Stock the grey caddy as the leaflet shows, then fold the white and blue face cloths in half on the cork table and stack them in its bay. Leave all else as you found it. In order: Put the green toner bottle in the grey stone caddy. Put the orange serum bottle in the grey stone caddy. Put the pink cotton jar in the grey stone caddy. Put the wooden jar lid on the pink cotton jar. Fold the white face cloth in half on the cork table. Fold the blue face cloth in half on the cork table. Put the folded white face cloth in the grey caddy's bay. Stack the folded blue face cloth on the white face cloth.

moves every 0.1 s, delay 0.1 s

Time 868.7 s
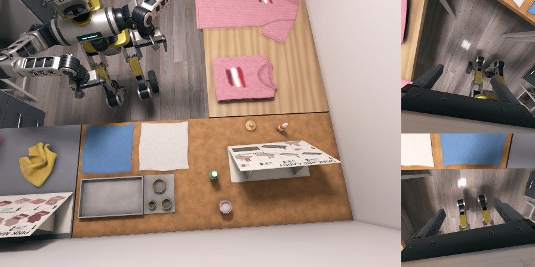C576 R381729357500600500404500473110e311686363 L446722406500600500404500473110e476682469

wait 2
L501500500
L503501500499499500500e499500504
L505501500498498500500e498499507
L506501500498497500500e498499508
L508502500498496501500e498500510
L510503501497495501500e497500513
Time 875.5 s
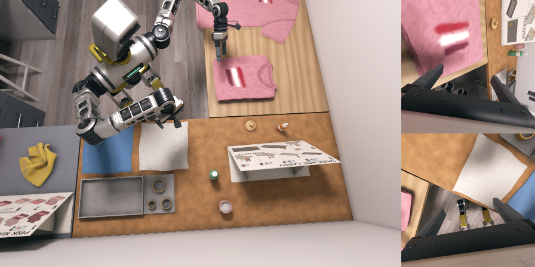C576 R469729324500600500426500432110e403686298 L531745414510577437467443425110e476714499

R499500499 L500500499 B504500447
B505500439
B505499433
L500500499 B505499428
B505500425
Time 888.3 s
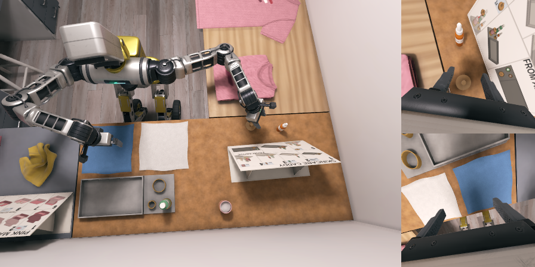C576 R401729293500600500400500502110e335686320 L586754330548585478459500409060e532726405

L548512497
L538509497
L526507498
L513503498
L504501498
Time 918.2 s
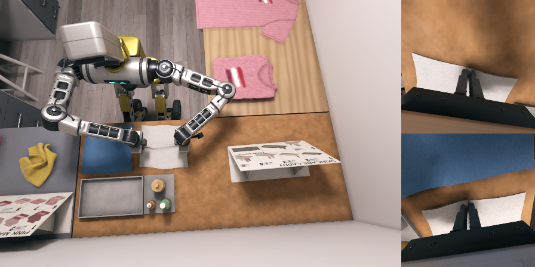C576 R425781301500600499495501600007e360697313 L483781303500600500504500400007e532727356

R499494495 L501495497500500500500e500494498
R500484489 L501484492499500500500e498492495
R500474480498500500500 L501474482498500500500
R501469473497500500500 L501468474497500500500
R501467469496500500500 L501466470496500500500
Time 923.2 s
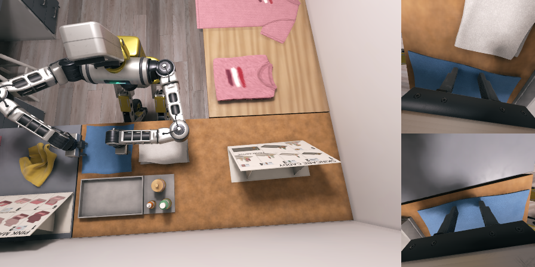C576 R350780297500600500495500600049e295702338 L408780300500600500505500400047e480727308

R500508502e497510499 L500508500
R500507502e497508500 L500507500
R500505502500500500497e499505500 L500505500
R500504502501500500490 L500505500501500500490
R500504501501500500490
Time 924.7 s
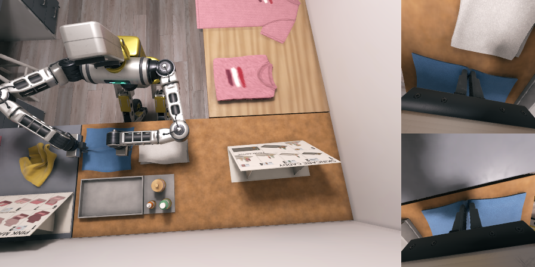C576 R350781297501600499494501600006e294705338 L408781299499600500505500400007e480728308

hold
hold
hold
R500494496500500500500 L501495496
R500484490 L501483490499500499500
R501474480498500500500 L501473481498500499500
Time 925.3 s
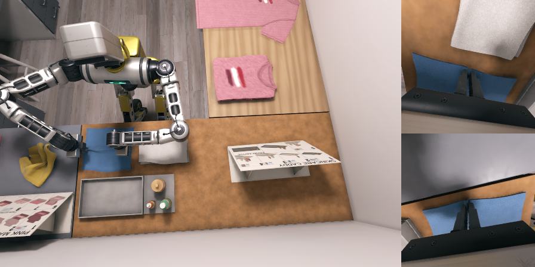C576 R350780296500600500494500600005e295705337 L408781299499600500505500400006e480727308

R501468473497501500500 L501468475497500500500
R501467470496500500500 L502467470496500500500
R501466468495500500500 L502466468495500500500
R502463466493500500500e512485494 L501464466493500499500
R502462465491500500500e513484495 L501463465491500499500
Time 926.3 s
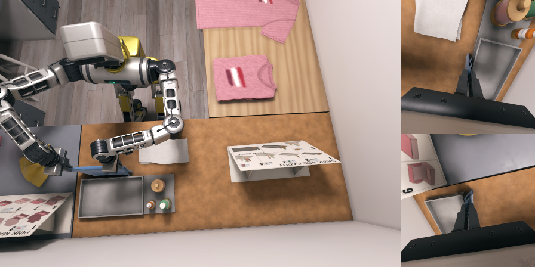C576 R352750269501598481495519598005e303694333 L409751272501598481504481402006e475710308

R498522537505500500500 L499522537505500500500
R498522538506500500500 L498522538505500500500
R498526536506500500500e489506510 L498526536506499500500
R498528534506500500500 L499528533506499500500
R499527531506500500500 L499527530506500501500
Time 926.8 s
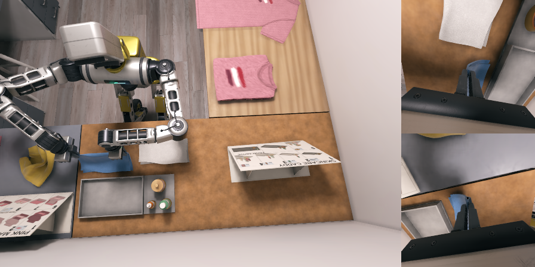C576 R350765290500599490495510599005e294700340 L408766293501600491505491401006e479719308

R499525525506500500500 L499525525505500500500
R499523520505500500500 L499523520505500500500
R499520516504500500500 L499519516504501500500
R499516513503500500517 L500515512503500500516
R499508509 L499508509
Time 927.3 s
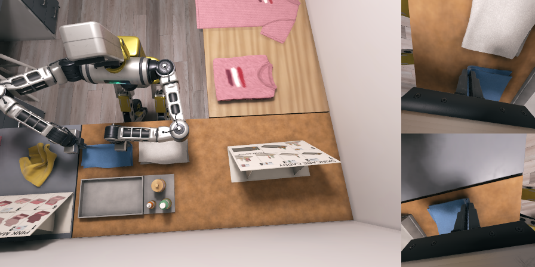C576 R350778302501600499495501600006e292705341 L408778305500600499505499400006e480726308

R500500505501500501521 L499501506501500500533
R500492504 L500492504
R502485504500500500500 L502484504
R512478503e505487499 L512477504
R525475502e514480490 L525475502
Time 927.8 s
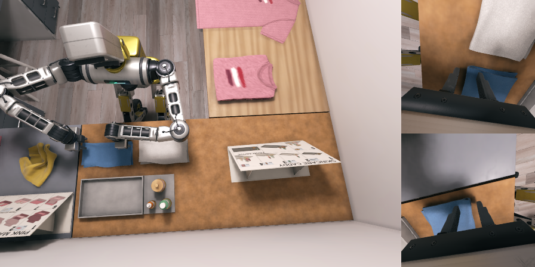C576 R351774305500600500495500600040e292702342 L408775308500600500505500400040e481724309

R539482502 L539484501
R548493501499500500500 L548494501499500500500
R552499501 L551499501e550497525
R552499502 L552499501
R552499502 L552498501
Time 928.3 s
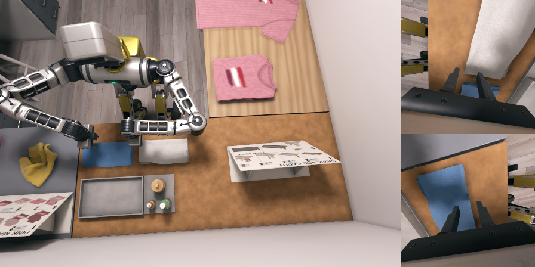C576 R372768306500600499495501600040e306695330 L429769309500600499505499400040e501721317

R552499501499500499500e546491477 L552499501499500500500
R552499502 L551499501
R551498502 L551499501
R551499501499500500500 L552499501500500499500
R551500501499500500503 L552500502
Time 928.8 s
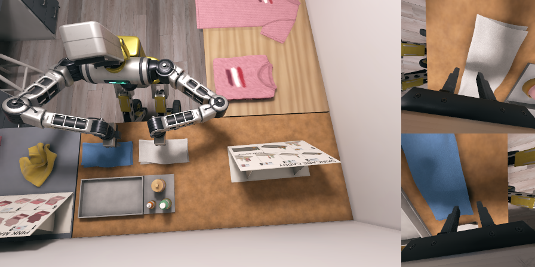C576 R400768307500600498495502600040e332691318 L458768309499600498505498400040e524722339

R549504501499500499500 L549504501499500500500
R544510501e543506496 L543510501
R528516501 L528516501
R511519500 L512519500500500499500
R501513499 L502513499
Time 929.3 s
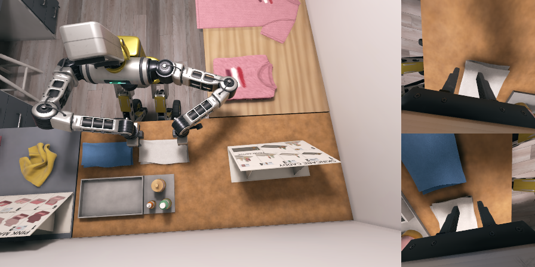C576 R425773308500600497495503600043e357695314 L482773310499600497505497400040e534724362

hold
hold
hold
R499508501500501500500 L499507499500501500500
R498516502500502500500 L498514498500502500500
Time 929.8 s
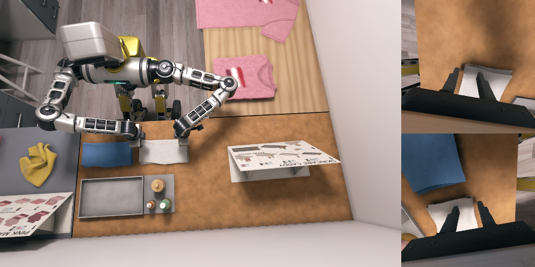C576 R424776308500600497496503600043e357696313 L482776310500600497504497400040e534724362

R498517501 L498516499
R499513500500501500489 L499513500499501500491
R500507498 L500507498
R500503496500500500479 L500503496500500500481
R500503496 L500503496
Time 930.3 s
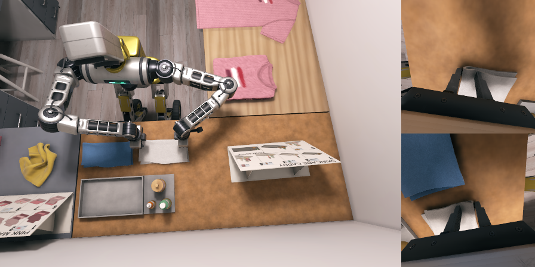C576 R424781307501600496498504600023e357699312 L482781308500600495502495400023e534725361

R500503496500500501490 L500503496501500500490
R500503494 L500503495501500500500
R500503493500500500493 L500503494501500500493
R500503492500500500493 L500503493501500500493
R500504491500500500494 L501503493500500500494
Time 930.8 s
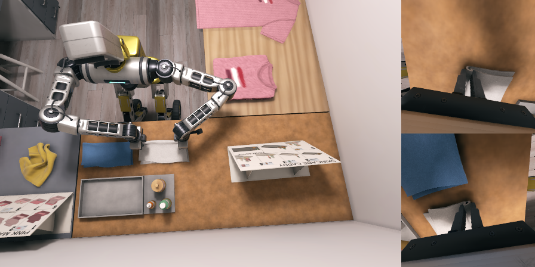C576 R424781305500600496497504600012e358699312 L482781307501600497503497400011e533726359

R499504493500500500494 L501503494499500500494
R499503495500500500494 L501503495499500500495
hold
hold
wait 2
R499498495496501500500 L501498496496500500500
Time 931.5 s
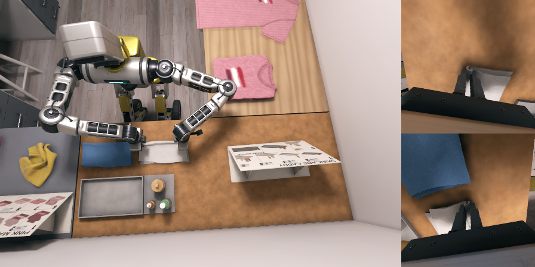C576 R424781304501600497497503600011e357700312 L482781306501600497502497400010e533726358

R499490493492501500500 L501490494493500500500
R500479489492500500500 L501478490493500500500
R500468486493500500500 L500467486493500500500
R497459481495500500500 L496460481495500500500
R492455478497500500500e494489504 L492456478497500500500e492488477
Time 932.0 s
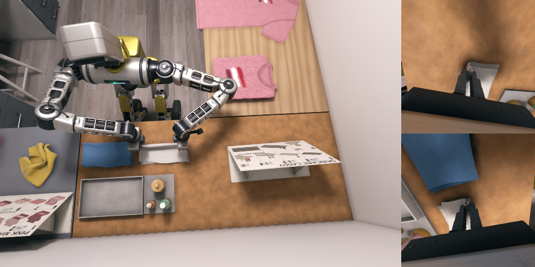C576 R424772300501599486497514599010e356693314 L482772301500599486502486401010e533724359

R483457477498500500500e482482509 L484457477498500500500e488485470
R474460478497500500500 L476460478497500500500
R468464478496500500500 L468465479496499499500
R463472477497500500500 L463471478496499499500
R458480477497499500500 L458480478497500500500
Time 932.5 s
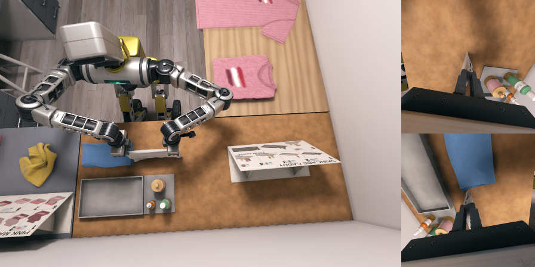C576 R412748286501598479497521598010e341684320 L469748288501598479503479402010e522716338

R454487478496499500500 L454487479497500500500
R452492479 L452492480496499500500
R452494479497500501500 L452494481496499500500
R452495478497499501500e468504512 L452494480497499500500
R452494478497499501500e470504513 L452494480497499500500
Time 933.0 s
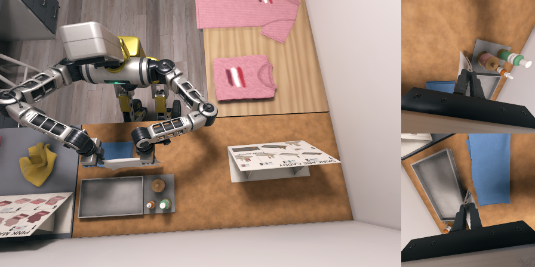C576 R389742275501597474496526597010e324686324 L446742278502597474504474403010e507711322

R453494477497500500500e473507512 L452494479496499500500
R456495474496500500500 L456495475495500500500
R468496464494499500500 L468496464494500500500
R481499454493499500500 L482498454492500501500
R494502450492500500500 L494503449492500501500
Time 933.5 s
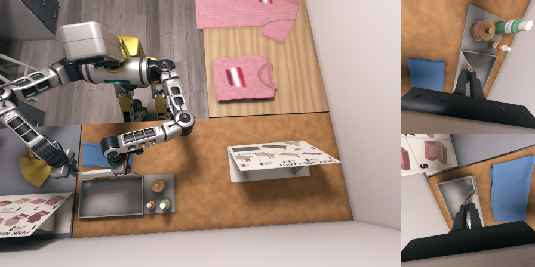C576 R364739257502594466494534594010e313691327 L421738261503594466505466406009e481707310

R501505450491500500500 L501506450492500500500
R503508454492500500500 L504508454492500499500
R504510458493500500500 L504510458492501499500
R504509463493500499500 L503510462493501500500
R504508468494500499500 L504509466494500500500
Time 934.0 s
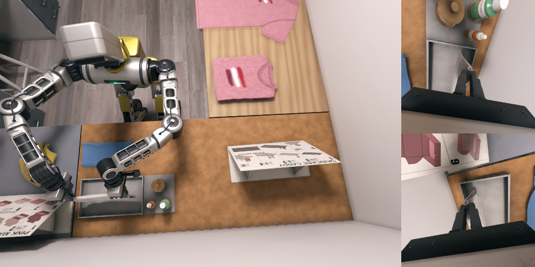C576 R364743232502589454494546589010e324698318 L421742236503589454505454411009e471710308

R503507473495500500500 L503507472495500500500
R503506477496500500500 L503507477496500500500
R502505482497501500500 L503506482497500500500
R501504487498501500500 L502504486498500500500
R501502493
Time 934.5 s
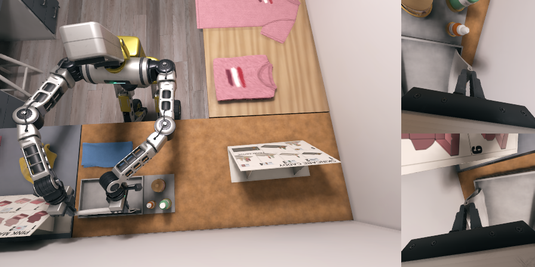C576 R365746219502585448495552585009e333703313 L422746223503585448505448415009e464712307

L501500498
hold
hold
hold
hold
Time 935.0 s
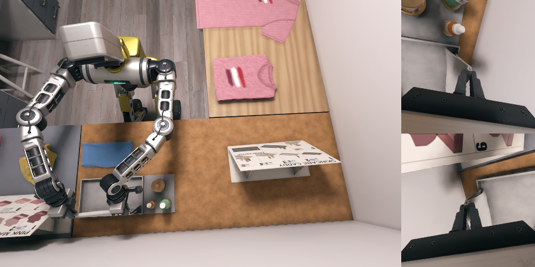C576 R365747218503585447495553585009e333704313 L423746222503585447505447415009e464712307

hold
hold
R499507507501500500500 L499507507501500500500
R499514514503500500500e486498506 L499515514503500500500
R498519519504500500500e484497506 L499521519504500500500
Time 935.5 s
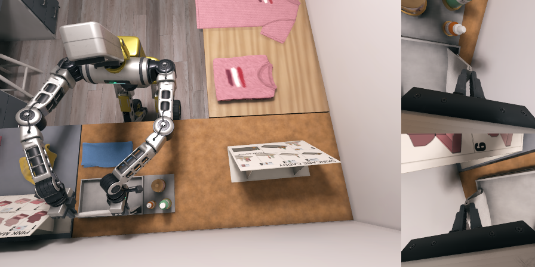C576 R365748219503585448495552585009e332704313 L423747223503585448505448415009e465713307

R499522522505500500500 L499523522505500500500
R499524524506500500500 L498523524506500500500
R499524525506500500500 L498524524506500501500
R498523524505500500500 L499523524505500501500
R499522523505500500500 L499523523505500500500
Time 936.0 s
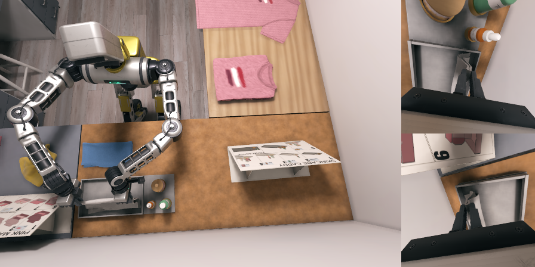C576 R364760232502589455495545589010e323703316 L422759235503589455505455411009e474718307

R499522522505500500500 L499522522505500500500
R499522520504500500500 L500521520505500500500
R499519517504500500500 L499519517504500500500
R499517515504500500500 L499517514504500500500
R499516509503500500500 L500516509
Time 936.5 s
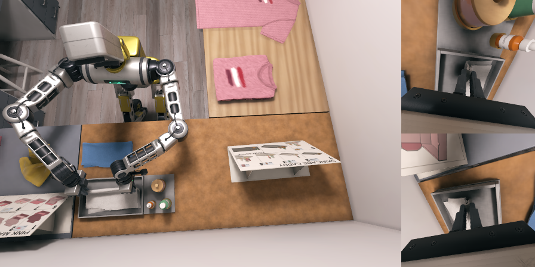C576 R363771243502593463495538593010e317706318 L421771246502593463505463407009e479723308

R499514504502500500515 L500514504502500500515
R500507502 L500508502
R500498502500500500507 L499498503500501500512
R500486504 L499485505
R500475509501500500500 L499475508501500500500
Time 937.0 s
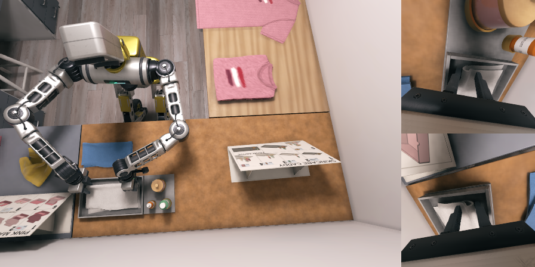C576 R363776246502594465495535594032e316707319 L421775250502594465505465406032e480724308

R499468521504499501500e492480511 L499469520504499501500
R498467533506499501500e488478515 L498467533506500501500
R496476545509500500500e483483518 L497476545509500500500
R493489553511501500504e480490519 L494488552511500500503
R489500555510500501500e477495521 L489499554510500500500
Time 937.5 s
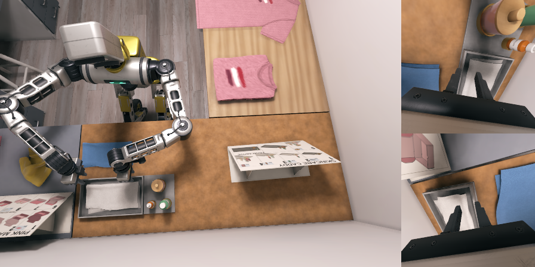C576 R362762260502596473494527596032e310698325 L420762264501596474505474404032e483718309

R486506554509500501506 L485506554509500500504
R483510553509501500500 L483510554509500500500e494504498
R483512553509500500503 L483512553508500500500e493503498
R483516550508500501500e477510523 L483516550508501501500
R485521545507501501500e481509520 L485520544507501501500
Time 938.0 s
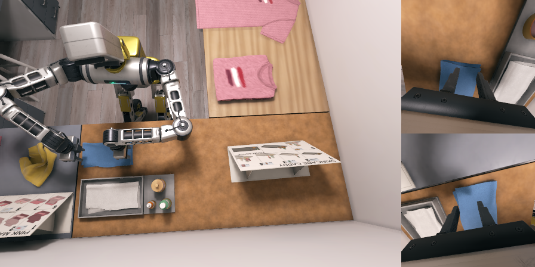C576 R353765293501600491494509599042e294700341 L411765296501600490505490401039e481720309

R491524529 L490524529505500500500
R496523512502500500500 L496524512503500500503
R499514503 L499514503501500500500
hold
hold
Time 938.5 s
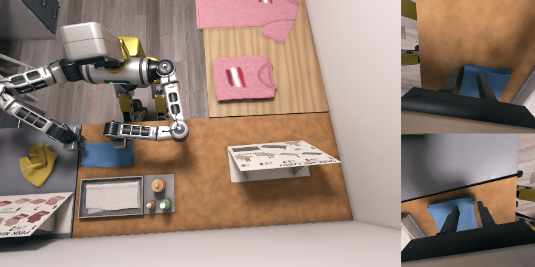C576 R350775303500600496495504600042e291704343 L408775306500600496505496400042e479725308

hold
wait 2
R500508501500501500500 L500509498500501500500
R500516502500502500500 L500516497500502500500
R500517502 L500517498500502500500
R500513501500501500489 L500513499500501500489
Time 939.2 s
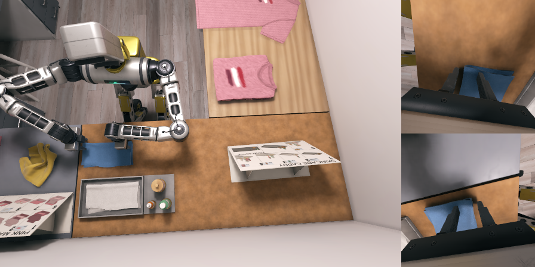C576 R350779303500600496497504600042e291706342 L408779305500600497503497400042e479728308

R500507498 L500507498
R500503496501500500480 L500503496500500500483
R500503497 L500503496
R500503497501500500490 L500503496501500500490
R500504495 L500503495
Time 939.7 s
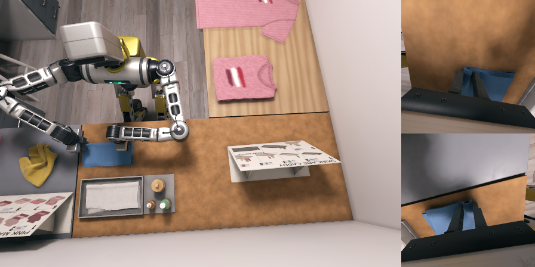C576 R350781302500600496497504600015e291706341 L408781303500600496503496400014e479728308

R500504494500500500493 L501503494501500500493
R500503492500500500493 L501503492500500500493
R500504491500500500494 L501503492500500500494
R499504493500500500494 L501503494500500500494
R499504495499500500494 L501504496499499499495
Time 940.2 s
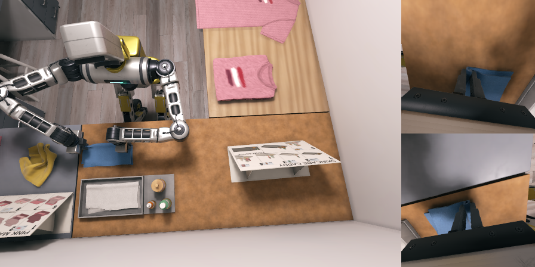C576 R350781300500600497497503600012e292706340 L408781302500600497502497400010e480728308

R499504496499500500500 L501504496499499499500
R499504496
hold
hold
R499498495496500500500 L501498495496500500500
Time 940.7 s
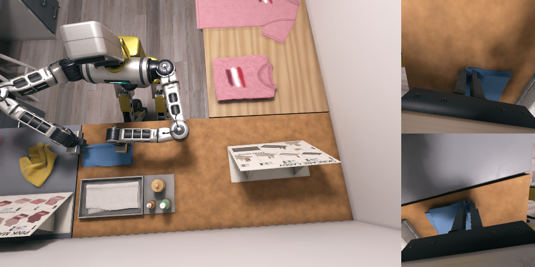C576 R350781300500600497497503600011e292706340 L408781302500600497503497400010e479728308

R499491493493500500500e496495507 L501490493493500500500
R500479489492500500500e497490508 L500479490493500499500
R500468486493500500500e499487507 L500468487493500499500
R501459482495500500500e503485503 L501460483495500500500
R502455478497500500500e507483499 L502455479497500500500
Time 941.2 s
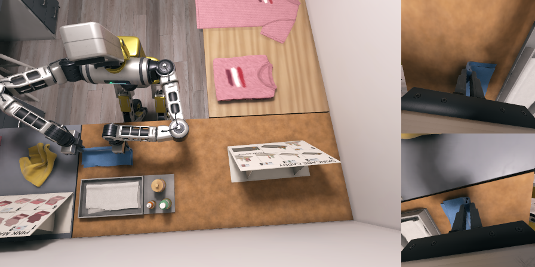C576 R350767293500599485497515599010e292701343 L408767295500599485502485401009e479720308

R504453476497500500500 L504454476497500500500
R507454474496500500500 L506455475496500500500
R511460469495500500500 L511459471495499500500
R516467464493499500500 L516466465494499499500
R519476458492498500500 L520475459492499499500
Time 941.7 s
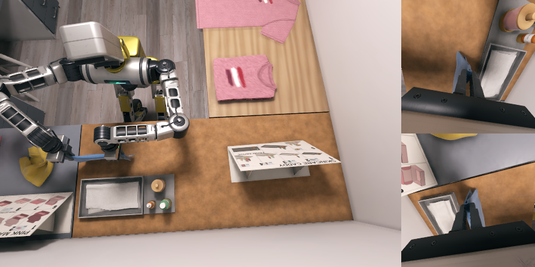C576 R355744277501597477497523597010e300692338 L413744279501597477503477403009e480708310

R520483454492498499500e528491478 L521482455491498500500
R517490450492499499500e527495479 L517490451491498500500
R511495448491499500500e525501479 L511495449491499499500
R506500447491499500500e523506480 L505500449491500499500
R503503449491500499500 L503502450492500500500
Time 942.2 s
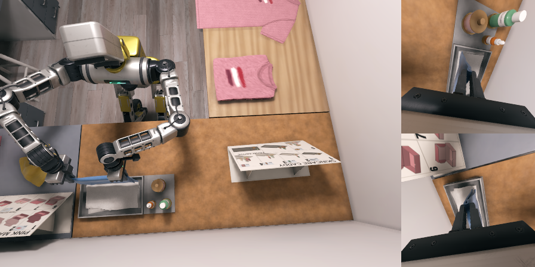C576 R363739253502593464494536593010e313690328 L421738255503593463505463407009e480706311

R502504453491500499500 L502504454492500500500
R501504457492500500500 L501505458493500500500
R501505462493500500500 L501506463494500500500
R501507466494500500500 L501506468494501500500
R500507472495501500500 L500506473495501500500
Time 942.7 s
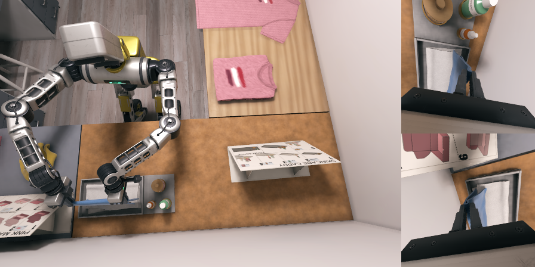C576 R365741228503587451495549587010e327698317 L422741231503587451505451413009e470708308

R500506477496501500500 L500506478496500500500
R500505482497500500500 L500506483497500499500
R500504487498500500500 L500504488497500499500
R500502493 L499502494
R500500498499500500500
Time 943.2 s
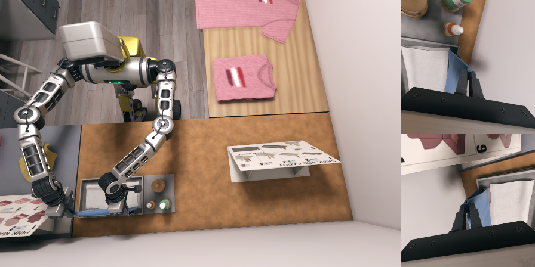C576 R365744219503585448495553585010e333701314 L423743222504585447504447415007e464710307

L500500500
hold
hold
hold
hold
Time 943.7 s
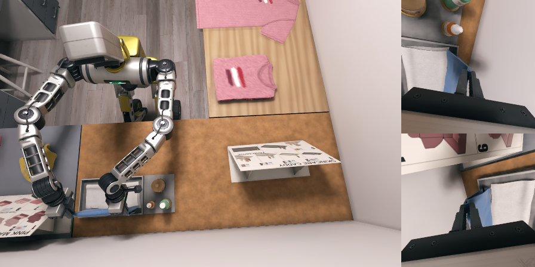C576 R365743219503585447495553585010e333702313 L423743222504585447504447416007e464710307

hold
R499508506502500500500 L499508506502500501500
R499515513503500500500 L499516513503500501500
R499520519504500500500 L499520518504500500500
R499522522505500500500 L499522522505500500500
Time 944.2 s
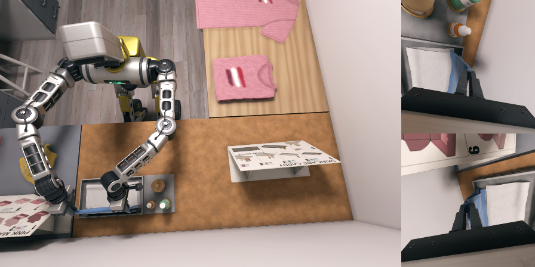C576 R365748223503586449495551586010e330702314 L422748226503586449505449414007e467712307

R499523524506500501500 L499523524506500500500
R499524524506500501500 L499524524506500500500
R499523523505500500500e487500506 L499523523505500500500
R498522523505500500500 L499523523504500500500
R499521522505500500500 L499521521504500500500
